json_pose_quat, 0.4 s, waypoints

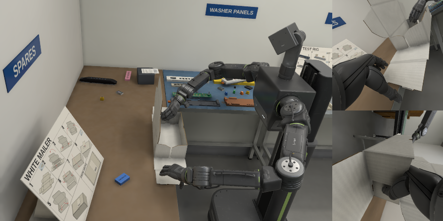R 581 -136 842, 80 3 -60, -3 100 0, 0, tips 14 35 102, 18 46 103, 7 45 102, -10 64 102, -23 65 91. L 557 317 832, 14 -30 -94, -68 66 -31, 79, tips 12 7 104, 18 -85 105, 3 -85 106, -11 -86 102, -23 -84 88. Base. Camera 712 1239 1709, -9 -85 -51, -100 6 8
{"right": {"position": [0.581, -0.136, 0.842], "rotation": [0.447, -0.014, 0.895, 0.009], "gripper": 0.000, "thumb": [0.014, 0.035, 0.102], "index": [0.018, 0.046, 0.103], "middle": [0.007, 0.045, 0.102], "ring": [-0.010, 0.064, 0.102], "little": [-0.023, 0.065, 0.091]}, "left": {"position": [0.557, 0.317, 0.832], "rotation": [0.009, -0.377, 0.910, -0.169], "gripper": 0.079, "thumb": [0.012, 0.007, 0.104], "index": [0.018, -0.085, 0.105], "middle": [0.003, -0.085, 0.106], "ring": [-0.011, -0.086, 0.102], "little": [-0.023, -0.084, 0.088]}, "base": [0.000, 0.000, 0.000]}

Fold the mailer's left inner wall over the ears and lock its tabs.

{"right": {"position": [0.582, -0.138, 0.835], "rotation": [0.449, -0.012, 0.893, 0.007], "thumb": [0.021, 0.054, 0.092], "index": [0.018, 0.041, 0.101], "middle": [0.005, 0.033, 0.095], "little": [-0.023, 0.066, 0.092]}, "left": {"position": [0.522, 0.364, 0.808], "rotation": [0.085, -0.246, 0.930, -0.258], "little": [-0.024, -0.085, 0.087]}}
